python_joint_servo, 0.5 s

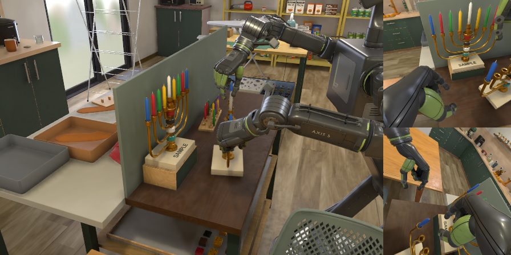R joints 108 0 -87 73 -95 65 -145, 513 166 1166, 3 2 -100, 73 68 3, 13, tips 15 27 124, 15 67 126, 6 43 74, -10 40 66, -21 39 59. L joints 76 76 -70 94 109 -56 13, 504 329 1071, -9 -50 -86, -99 17 0, 20, tips 15 -23 124, 15 -71 126, 7 -43 74, -10 -40 66, -22 -39 60. Torso joints 456. Base. Camera 570 1166 1542, 6 -89 -45, -100 -6 0
right.servo_j([1.887, -0.002, -1.525, 1.266, -1.656, 1.127, -2.530])
right.gripper.move(0.013)
right.move_thumb(0.015, 0.027, 0.124)
right.move_index(0.015, 0.067, 0.126)
right.move_middle(0.006, 0.043, 0.074)
right.move_ring(-0.010, 0.040, 0.066)
right.move_little(-0.021, 0.039, 0.059)
left.servo_j([1.334, 1.323, -1.217, 1.648, 1.911, -0.979, 0.223])
left.gripper.move(0.020)
left.move_thumb(0.015, -0.023, 0.124)
left.move_index(0.015, -0.071, 0.126)
left.move_middle(0.007, -0.043, 0.074)
left.move_ring(-0.010, -0.040, 0.066)
left.move_little(-0.022, -0.039, 0.060)
torso.move(0.456)
base.move(0.000, 0.000, 0.000)

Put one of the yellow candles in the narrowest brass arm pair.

right.servo_j([1.857, 0.285, -1.570, 1.483, -1.711, 1.133, -2.456])
right.move_little(-0.021, 0.039, 0.060)
left.servo_j([1.333, 1.324, -1.216, 1.646, 1.913, -0.979, 0.219])
left.gripper.move(0.019)
left.move_index(0.015, -0.071, 0.125)
left.move_middle(0.007, -0.044, 0.074)
left.move_ring(-0.010, -0.040, 0.065)
left.move_little(-0.021, -0.039, 0.060)
